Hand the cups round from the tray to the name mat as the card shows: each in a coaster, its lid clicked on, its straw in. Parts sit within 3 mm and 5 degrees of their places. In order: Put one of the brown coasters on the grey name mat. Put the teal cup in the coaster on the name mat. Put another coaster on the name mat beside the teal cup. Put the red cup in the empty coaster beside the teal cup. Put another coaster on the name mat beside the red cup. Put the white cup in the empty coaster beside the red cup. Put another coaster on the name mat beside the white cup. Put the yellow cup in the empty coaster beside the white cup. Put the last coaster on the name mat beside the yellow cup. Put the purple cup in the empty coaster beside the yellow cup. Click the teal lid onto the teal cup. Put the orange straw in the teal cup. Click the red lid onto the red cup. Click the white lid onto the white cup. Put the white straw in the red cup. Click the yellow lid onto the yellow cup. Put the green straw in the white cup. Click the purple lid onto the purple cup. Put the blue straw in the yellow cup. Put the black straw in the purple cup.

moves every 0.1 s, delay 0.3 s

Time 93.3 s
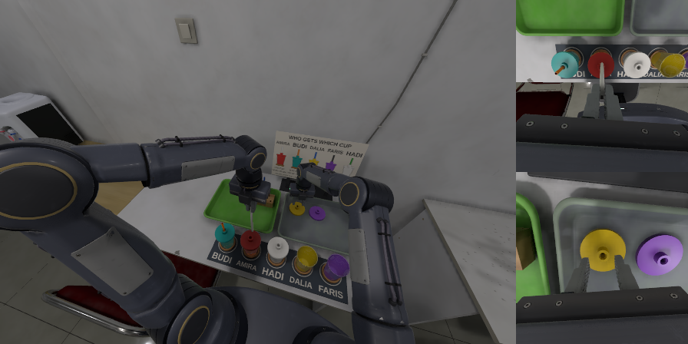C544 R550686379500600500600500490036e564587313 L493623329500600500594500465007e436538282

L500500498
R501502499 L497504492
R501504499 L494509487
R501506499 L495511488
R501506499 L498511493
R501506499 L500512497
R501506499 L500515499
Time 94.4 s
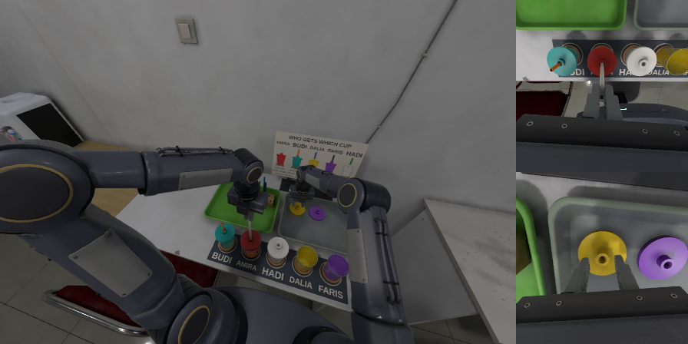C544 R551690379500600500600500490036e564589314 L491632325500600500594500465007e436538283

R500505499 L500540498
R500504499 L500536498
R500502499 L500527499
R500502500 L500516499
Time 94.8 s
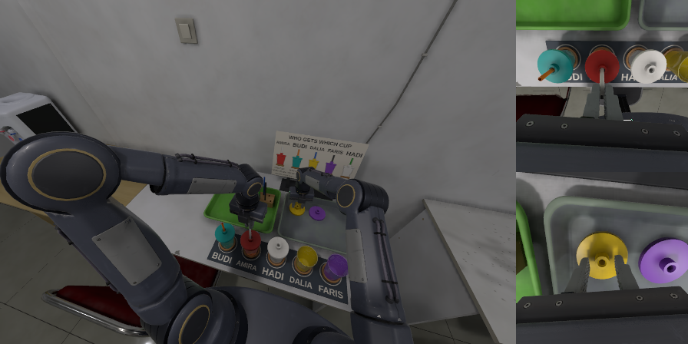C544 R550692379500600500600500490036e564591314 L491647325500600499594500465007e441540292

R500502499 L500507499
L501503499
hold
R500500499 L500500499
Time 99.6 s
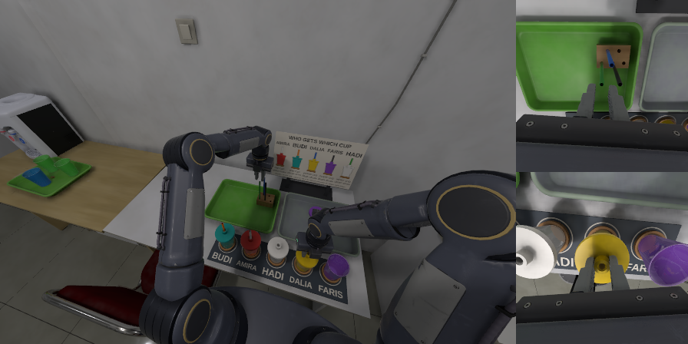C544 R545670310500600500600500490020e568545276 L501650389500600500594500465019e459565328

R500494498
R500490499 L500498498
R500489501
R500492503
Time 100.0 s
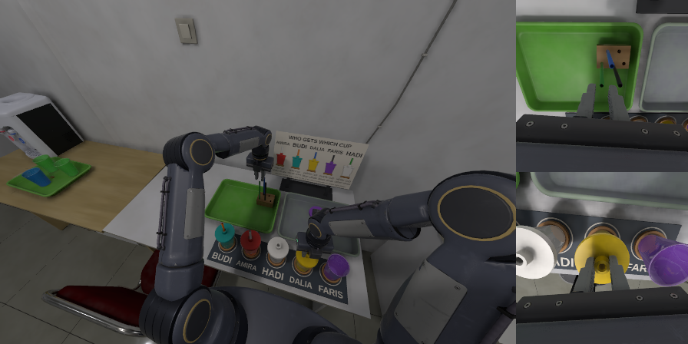C544 R545669309500600500600500490020e568544274 L501650388500600499594500465019e458565328

hold
R500498500
hold
hold
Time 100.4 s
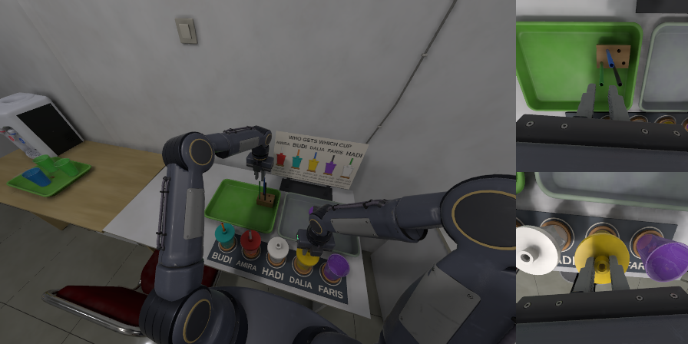C544 R545666311500600500600500490020e570544272 L501650388500600500594500465019e458564328

hold
R500502497 L500506500
R500505496 L500514500
R500507497 L499519499
R500507498 L499518499
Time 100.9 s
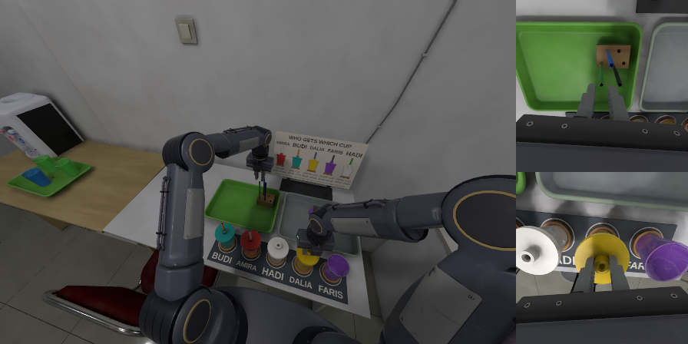C544 R545667310500600500600500490020e570544273 L501651389500600500594500465019e458565328

R500506498 L500513499
R500504499 L500509499
hold
hold
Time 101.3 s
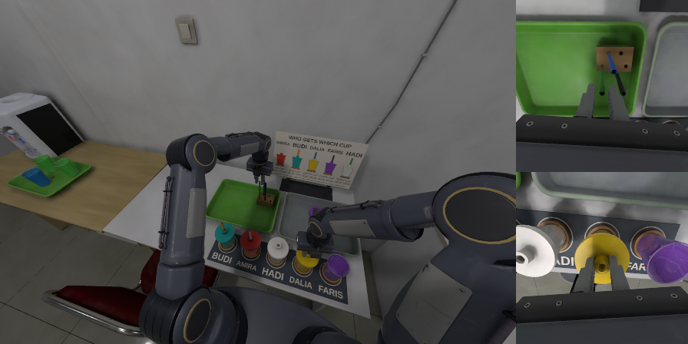C544 R545670310500600500600500490020e569544275 L501658388500600500594500465019e459567330

hold
R500500499500500500516 L500499499500500500482
hold
hold
hold
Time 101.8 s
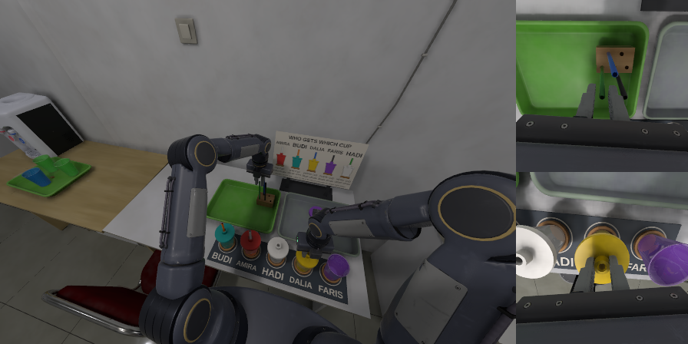C544 R545670310500600500600500490020e568545275 L501659388500600499594500465019e459568330

hold
hold
hold
hold
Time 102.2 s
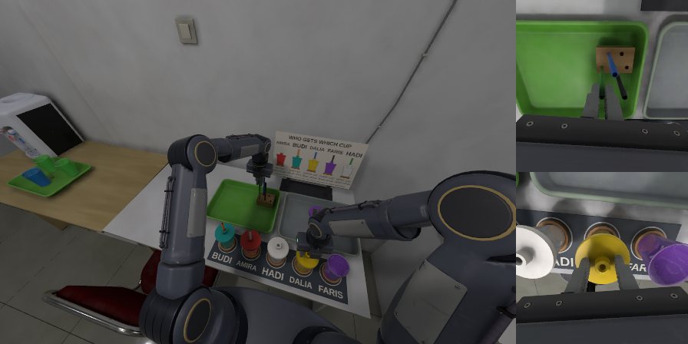C544 R545670310500600500600500490036e568545275 L501659388500600499594500465007e459568330

R500494499 L500493499
R500483499 L500482499
R501475501 L501469498
R503473505 L501461497
R508482516500501500500 L503461489500501500500
R514495530500503500500 L507466476500503500500
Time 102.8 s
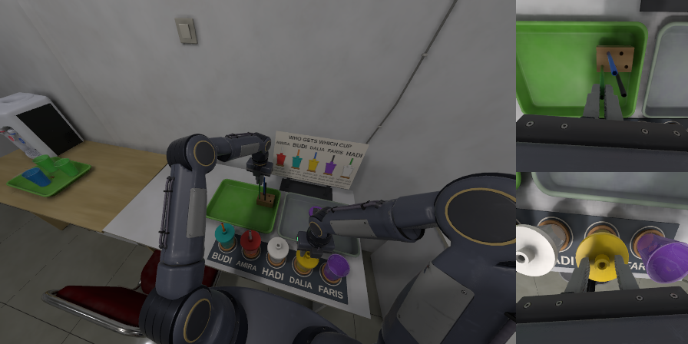C544 R545664310500600500600500490036e570543270 L501652388500600499594500465007e459565328

R520507541500504500500 L511472462500503500500
R522515545500504500500 L514477453500504500500
R522518544500503500500 L514481449500504500500
R523520546501503499500 L515483446500504500500
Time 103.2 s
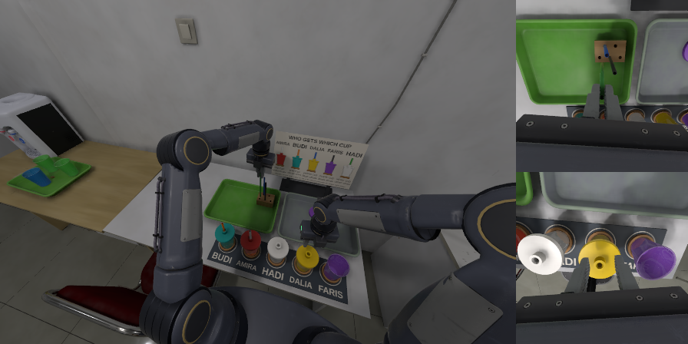C544 R551661322500600500599500487036e573545273 L504638379500600500593500462007e457556320

R522520544501504499500 L515485447499503500500
R522522545501504500500 L516486446499503500500e494487478
R521522544501504500500 L515488447499504501500e494489480
R521523544501504500500 L515488446500504500500
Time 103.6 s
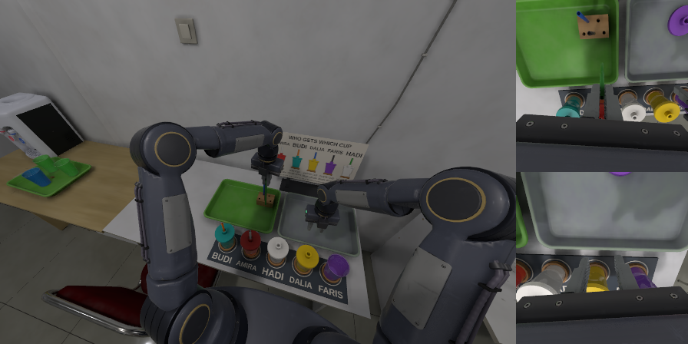C544 R560669341500600499598500482036e574555288 L510631358500600500590500457007e454547308

R521523543501503500500 L515488446500504500500
R520522541501503500500 L514490449499503500500
R517519536501503499500 L513492456499503500500
R513515527501503499500 L510493466
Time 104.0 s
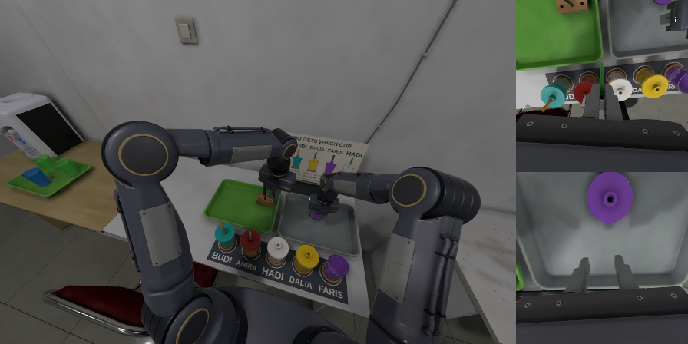C544 R568678357499600499597500477036e577569300 L515626339500600501588500453007e451542299

R508509516 L505496479500502500500
L502498489
hold
hold
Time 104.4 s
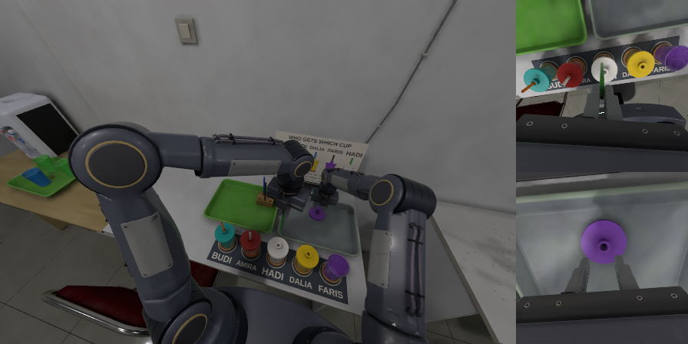C544 R575685371500600499596500473036e577581307 L520623322500600500586500450007e451540294

R499499499500500500500
hold
hold
R500502499 L495504493
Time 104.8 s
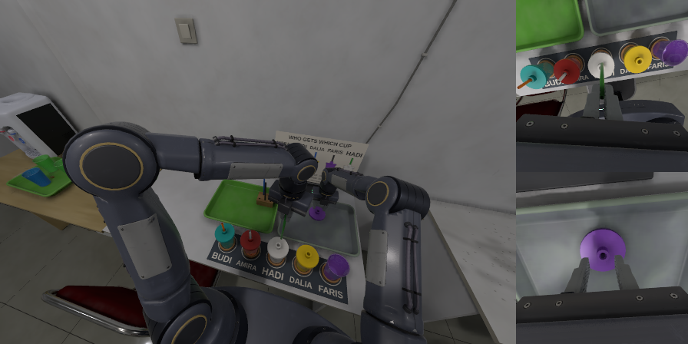C544 R575686372500600500596500473036e577581308 L521623321500600500586500449007e451540294

R501505499 L491508487
R501506499 L492510488
R500506499 L496510493
R500506499 L499513497
R501506499 L499515499
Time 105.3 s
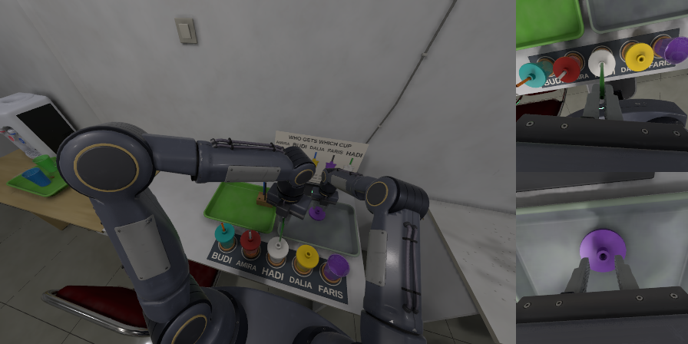C544 R575687372500600500596500473036e577583308 L518626318500600500586500449007e449539293

R501505499 L499520499
R500505499 L500527499
R500506499 L500535500
R500506500 L500541500
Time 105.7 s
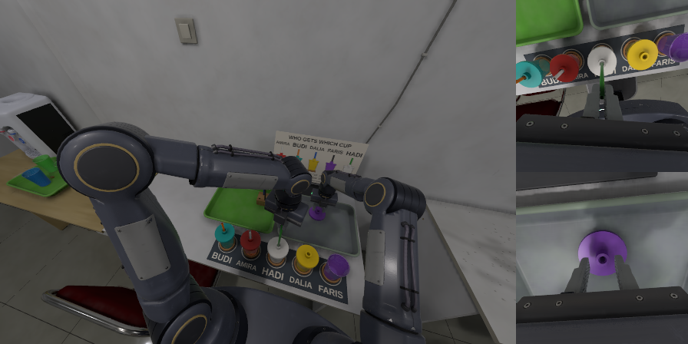C544 R575690372500600500596500473036e577584309 L518631317500600500586500449007e451540294

R500505500 L500541499
R499503499 L500538499
R499502499 L500527499
R500502499 L499516499
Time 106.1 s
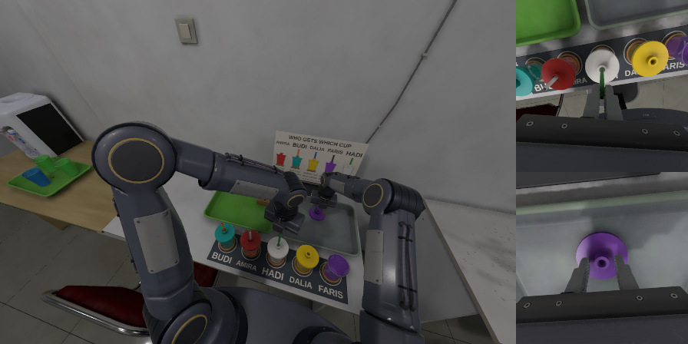C544 R575693372500600500596500473036e577586310 L518647317500600500586500449007e458543301

R500502499 L499507499
L499503499
R499500499
hold
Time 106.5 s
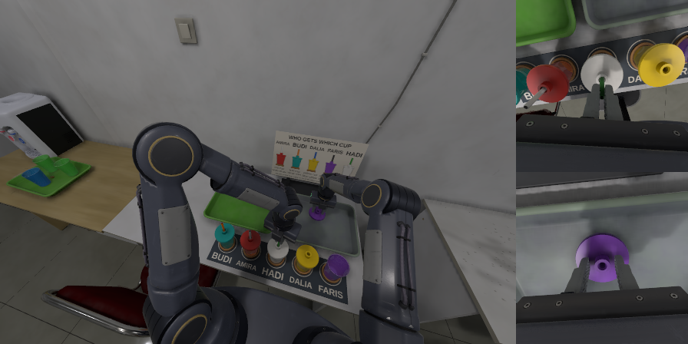C544 R575694372500600500596500473036e577587310 L518657317500600500586500449007e462545304

R499500499500500500477 L500500499500500500512
hold
hold
hold
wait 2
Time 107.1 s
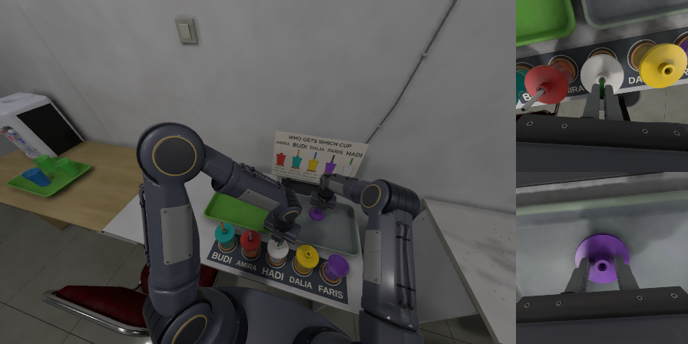C544 R575695372500600500596500473036e577587310 L518658317500600500586500449007e463545305

R500497499 L499497499
R500488499 L499486499
R500478499500500500490 L500475500
R499470495 L499469503500499500500
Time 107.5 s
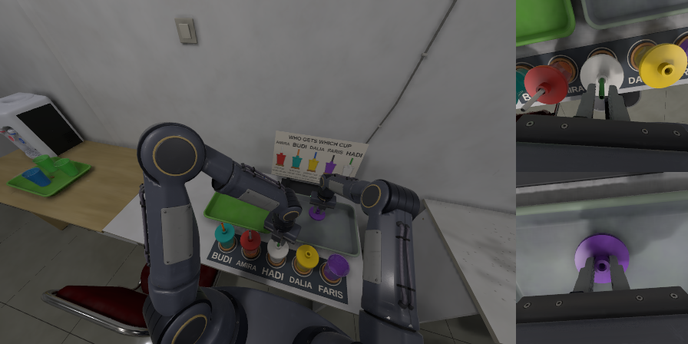C544 R575695372500600500596500473021e577587310 L518658317500600500586500449019e463545305

R499466489 L498468510
R499466476e507467479 L496476526500499500500
R498470463 L494486542500499500500
R498475455 L492496553500498500500
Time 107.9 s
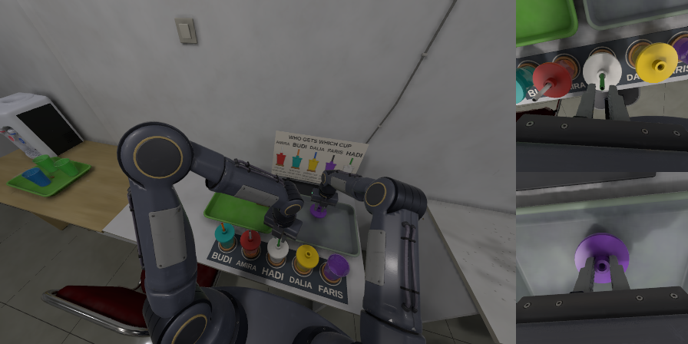C544 R575683370500600500596500473021e578579306 L518646319500600500586500449019e457542300

R498478453 L491500555500498500500
R498480451 L490502556500498500500e502517526
R498481448 L490503558
R497484448 L491505558501498500500
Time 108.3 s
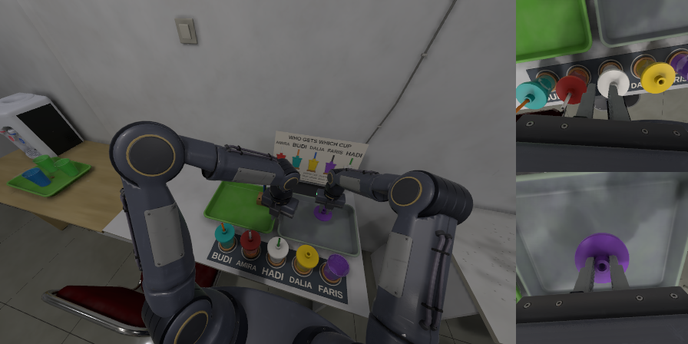C544 R575674356500600500596500473021e580563293 L515643336500600500587500451019e455545306

R497485449 L492506556501498500500
R498487449 L491507556501498500500
R498488448 L491507556501498500500
R498491449 L492507554
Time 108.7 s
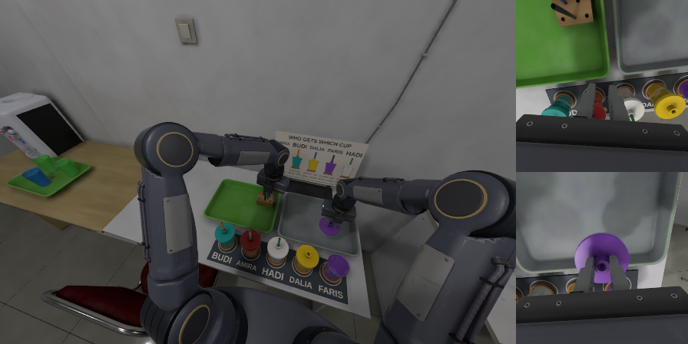C544 R574666332500600500596500473021e581550278 L511645364500600499589500454019e457553317

R498494454 L492507550501498500500
R498500465 L494506541
R499505476 L496504529
R499504487 L498502515
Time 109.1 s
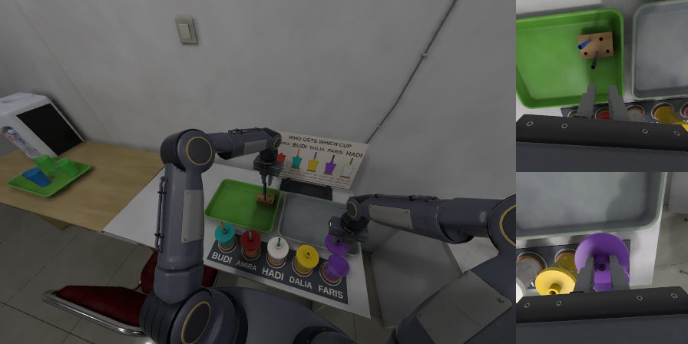C544 R573662313500600500596500473021e582543262 L508648384500600499590500455019e462565328

R500501495
hold
hold
R498503495
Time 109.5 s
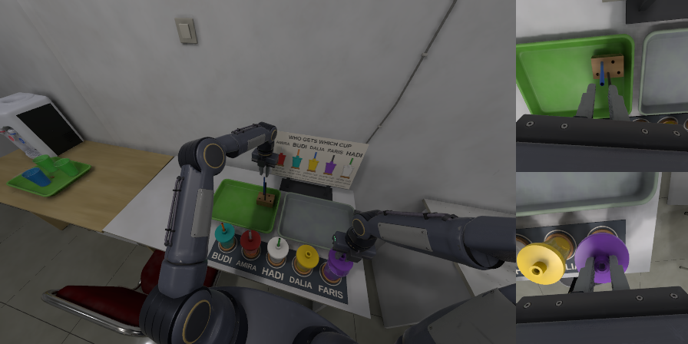C544 R573663305500600500596500473021e582542259 L506649395500600500590500456019e464571332

R497507490
R497508491 L500499499
R498507495
R499507498
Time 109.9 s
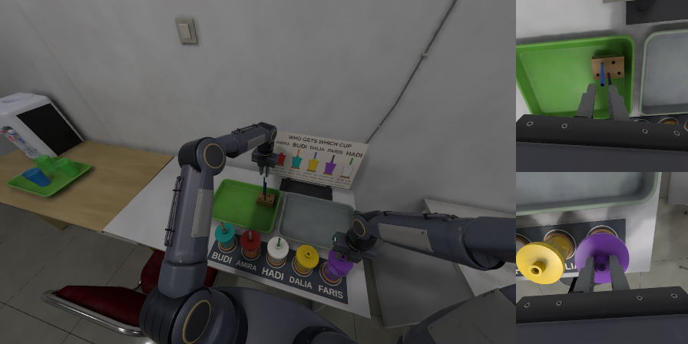C544 R572665303500600500596500473021e582542259 L506649395500600500590500456019e464571332

R500507499
R500508499
R500508499
R500508499
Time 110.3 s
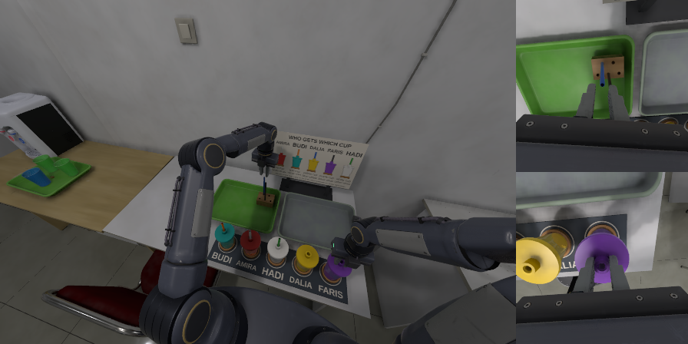C544 R572668302500600500596500473021e582543262 L506649395500600500590500456019e464571332

R500509499
R500510499
R500509499
R500504498
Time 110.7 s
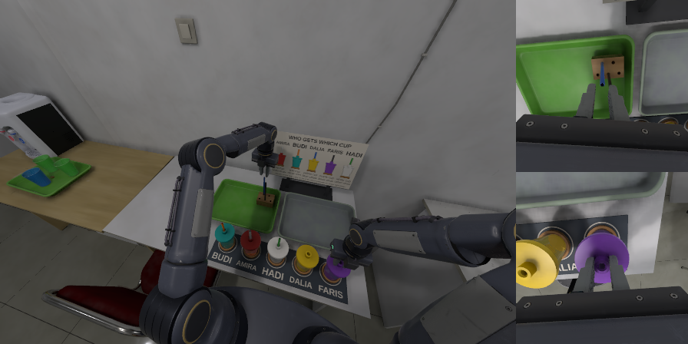C544 R572670302500600500596500473021e582543264 L506649395500600500590500456019e464571332

R500499498
R500494498
R500490498
R500489501
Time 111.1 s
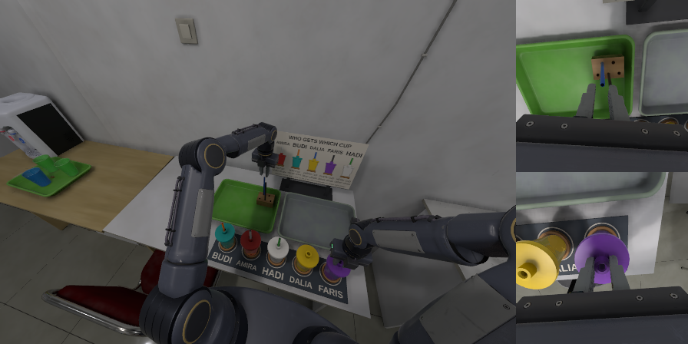C544 R572670302500600500596500473021e582543264 L506650395500600500590500457019e464571332

R500492503
hold
R500498500
hold
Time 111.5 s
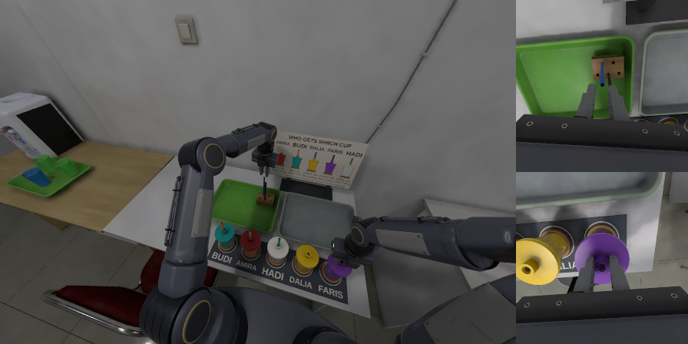C544 R572666303500600500596500473021e582542261 L506649395500600500590500456019e464571332

hold
hold
R499502498 L500506499
R499504496 L500514499
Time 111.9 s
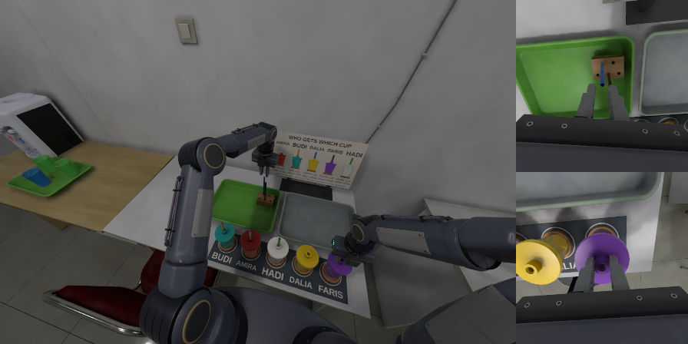C544 R572666303500600500596500473021e582542260 L506649395500600500590500457019e464571332

R499507497 L500519499
R499507499 L499518499
R499506499 L499514499
R500504499 L499509499
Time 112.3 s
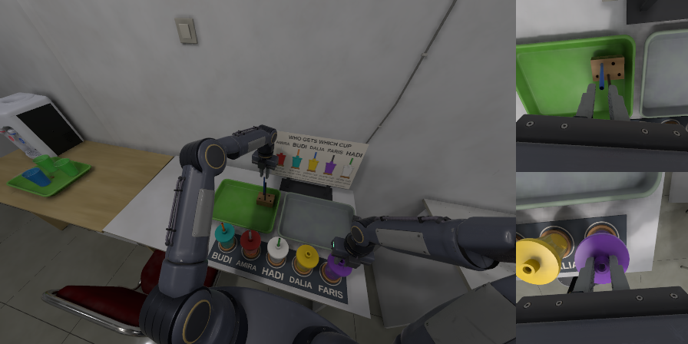C544 R572668302500600500596500473021e582543262 L507654395500600500590500456019e464572333

L500503499
hold
hold
R500500499500500500515 L500499499500500500482
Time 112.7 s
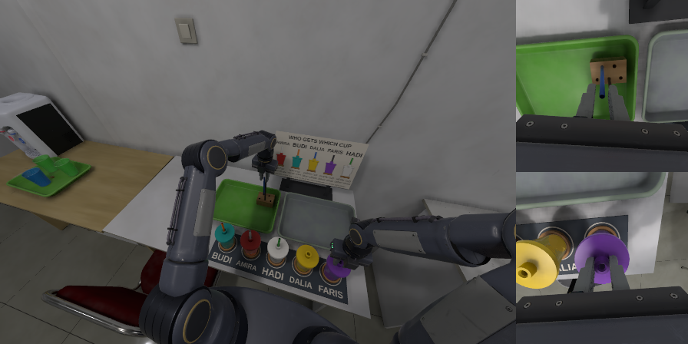C544 R572670302500600500596500473021e582543264 L506659395500600500590500457019e464574334

hold
hold
hold
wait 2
R499494499 L500493499
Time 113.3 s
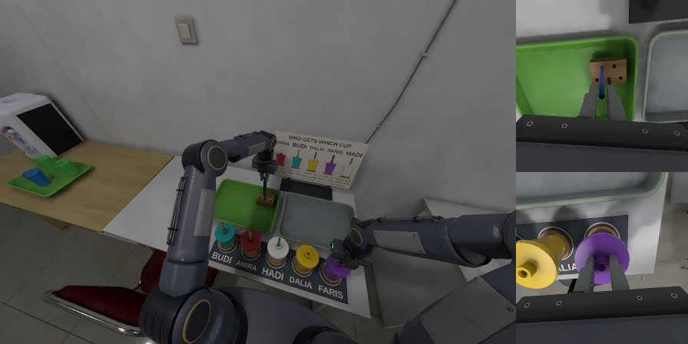C544 R572670302500600500596500473036e582543264 L506659395500600500590500457007e464574334

R499484499 L500481499
R501475500 L500468499
R505470500500500500503 L500461498
R516474503 L506463490
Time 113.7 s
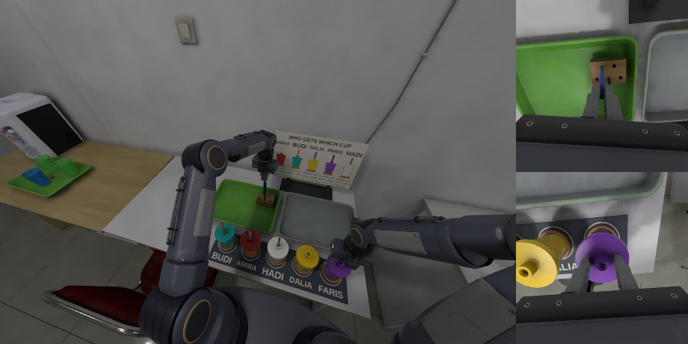C544 R572667302500600500596500473036e582542261 L507656395500600500590500457007e464573333

R530482506 L517470478500502500500
R543490509 L526476467500503500500e503483486
R549496509 L532480460500503500500
R551500510 L533483456499503500500
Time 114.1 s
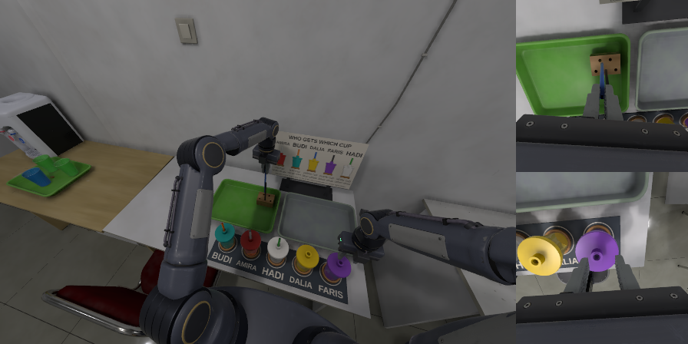C544 R579657304500600500596500473039e583540251 L510641391500600500590500456007e465566329

R551502510 L534485454499503500500
R550504510 L533486454500502500500
R551505510 L532487453500503500500
R549506509 L531488452500503500500
